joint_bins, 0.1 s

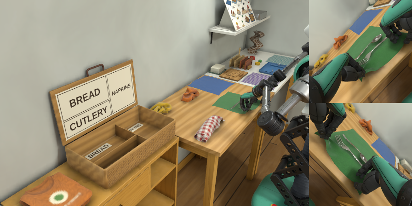R joints 70 62 -103 132 17 -59 79, 380 -125 815, 2 2 -100, 97 25 2, 17, tips 14 18 124, 21 51 126, 4 50 125, -13 47 121, -28 49 110. L joints 30 39 -59 129 12 -81 54, 379 47 836, 1 0 -100, -97 25 -1, 0, tips 15 -41 126, 22 -47 124, 3 -48 126, -13 -47 122, -28 -49 109. Torso joints 271. Base. Camera -127 1665 1712, 53 -71 -46, -80 -60 0

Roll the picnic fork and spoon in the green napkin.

128 128 128 128 128 128 128 22 128 135 128 128 129 129 128 131 127 128 128 128 128 128 128 128 128 128 128 128 128 128 0 128 128 128 128 128 128 128 128 128 128 128 128 128 128 128 128 128 128 128
